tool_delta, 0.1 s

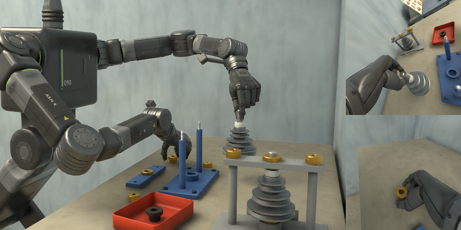R 1 342 1276, -20 85 49, 92 -1 40, 31, tips 15 15 124, 15 78 125, 7 44 74, -10 41 66, -21 39 60. L 191 170 1077, 1 100 -9, -16 9 98, 1, tips 17 -37 124, 16 -60 125, 7 -45 63, -10 -43 56, -22 -42 51. Base. Camera 1168, 0 15 99, 100 1 0

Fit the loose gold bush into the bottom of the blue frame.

R502500499498483504501t500500500i500500500m500500499r500500500l500500500 L500500494500500500499t505459475i509540475m500500500r500500500l500500500
